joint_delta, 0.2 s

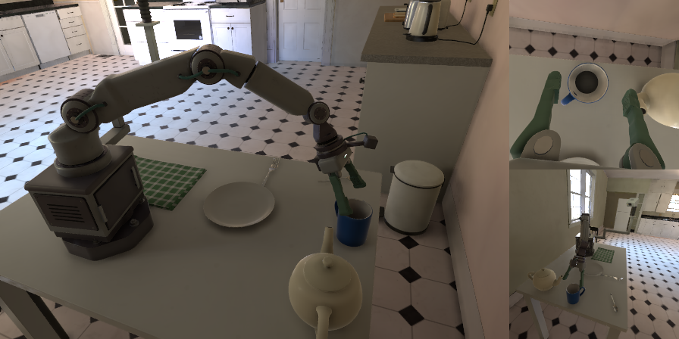R joints -9 68 56 -24 34 -133, 641 47 136, 44 -17 -88, -35 -94 0, 100. Camera 540 -561 601, -17 82 -55, 98 18 -5

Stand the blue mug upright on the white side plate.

R501507492501500499500
